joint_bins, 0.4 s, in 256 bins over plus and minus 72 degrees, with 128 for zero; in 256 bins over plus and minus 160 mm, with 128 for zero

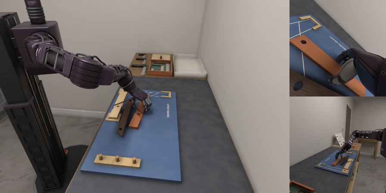R joints 90 57 -116 121 37 -75 106, 472 -231 897, 0 0 -100, 90 -44 0, 53, tips 12 6 105, 17 72 105, 4 72 105, -10 72 102, -23 75 92. Torso joints 681. Base. Camera 313 -948 1406, 20 83 -52, 97 -23 1

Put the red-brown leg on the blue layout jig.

126 127 128 127 127 129 129 161 128 130 128 128 126 128 128 126 128 128 126 128 128 126 128 128 128 128 128
